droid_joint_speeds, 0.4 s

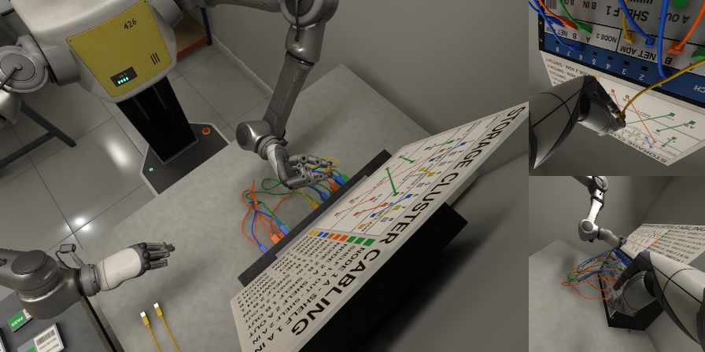R joints 52 81 -52 107 147 -38 -63, 600 -241 238, 13 50 -85, 30 80 52, 8, tips 16 34 134, 17 68 135, 7 47 80, -11 43 71. L joints 102 41 -135 109 -16 -99 24, 726 163 363, 66 51 56, -72 65 25, 0, tips 17 -39 135, 17 -62 137, 7 -49 68, -11 -47 60. Torso joints 694. Base. Camera 828 -102 941, -29 24 -93, 65 76 -1

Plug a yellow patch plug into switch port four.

[-0.01, -0.01, 0.00, -0.01, 0.00, 0.00, -0.02, 0.92, 0.000, 0.000, 0.000, 0.000, 0.000, 0.000, 0.000, 0.000, 0.000, 0.000, 0.000, 0.000, 0.08, 0.31, 0.59, 0.58, 0.94, 0.64, -0.56, 1.00, 0.003, -0.027, -0.016, 0.009, 0.031, -0.019, 0.000, 0.000, 0.000, 0.000, 0.000, 0.000, 0.006, 0.000, 0.000, 0.000]
